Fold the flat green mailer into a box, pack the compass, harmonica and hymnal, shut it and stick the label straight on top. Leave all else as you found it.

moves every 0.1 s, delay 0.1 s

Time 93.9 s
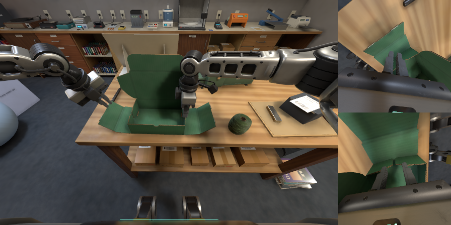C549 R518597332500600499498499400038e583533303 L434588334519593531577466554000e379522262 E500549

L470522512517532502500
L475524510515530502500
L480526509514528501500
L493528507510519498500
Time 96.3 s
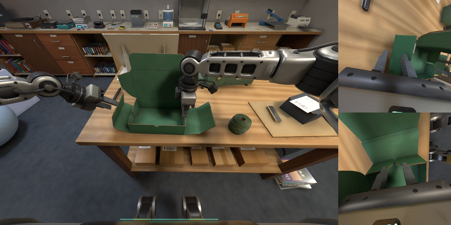C549 R518597332500600499498499400036e583533303 L441592338545579542587451499042e377529258 E500549

L529508500499500495500
L529511500499501498500
L526511499500501505500
L523510499500500513495
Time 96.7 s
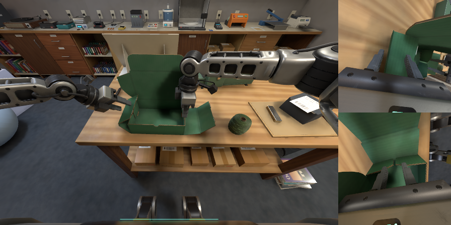C549 R518598333500600499498499400036e583533303 L454594338550576542584446498054e380529265 E500549

L521507500500500519500
L518505500500500521493e530483536
L511510501501500524500
L504518501501500525491
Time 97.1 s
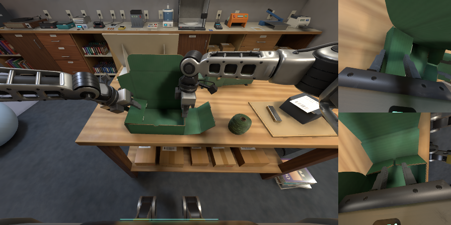C549 R518597333499600499498499400036e583533303 L463597337530586542595468498047e389524279 E500549

L498523502500500521500
L495524501500500515486
L492513502500500510500
L493503501499500506490
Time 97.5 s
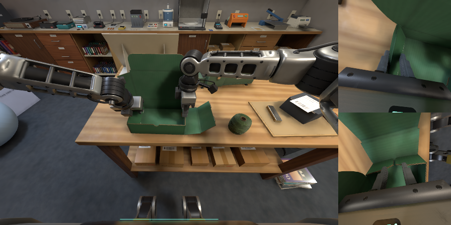C549 R518597333500600499498499400037e583533303 L462604338501590543600499498026e402522291 E500549

L493502502498500503490
L495502502499500502490
L496501501499499502490
L497501501499499502491
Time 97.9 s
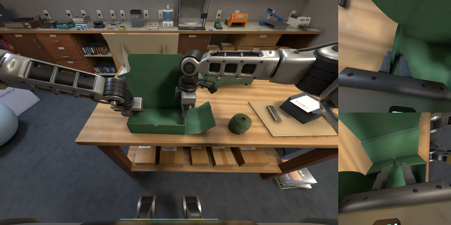C549 R518597333499600499498499400037e583532303 L461604338498590543600503498018e403521291 E500549

L497502501499500502492
L497502501500500502492
L497502501500500502493
L498502501499499503493
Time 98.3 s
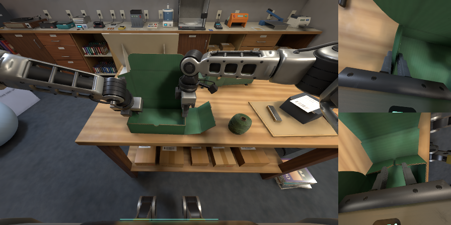C549 R518597333500600499498499400037e583532303 L461604338499590543600503498014e402521291 E500549

hold
hold
L499502501500500502500
hold
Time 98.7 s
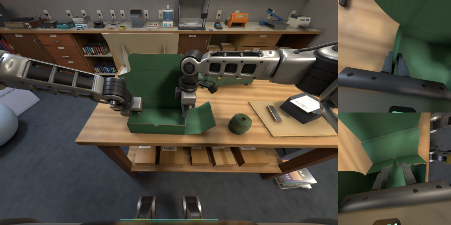C549 R518597333500600499498499400037e583532303 L461604338498591543600503498013e402521291 E500549

L499502501
hold
hold
hold
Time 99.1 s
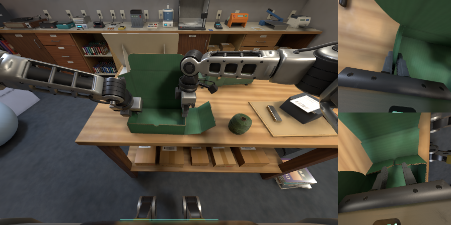C549 R518597333500600499498499400037e583532303 L460604338499590543600503498011e402522291 E500549

hold
hold
hold
hold
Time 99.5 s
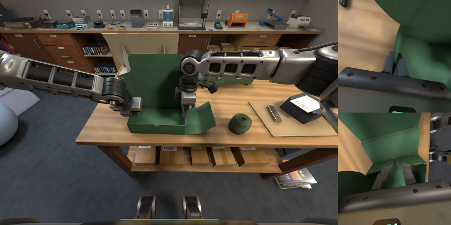C549 R518597333500600499498499400037e583532303 L460604338498590543600503498010e402522291 E500549

hold
L500501501500500502490
hold
hold
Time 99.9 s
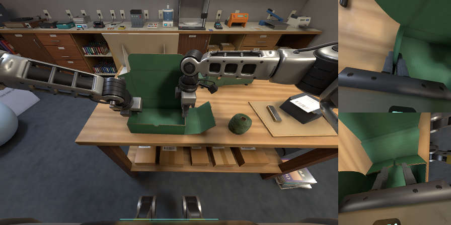C549 R518597333500600499498499400037e583532303 L460604338498590543600503498010e402521291 E500549

hold
hold
hold
hold
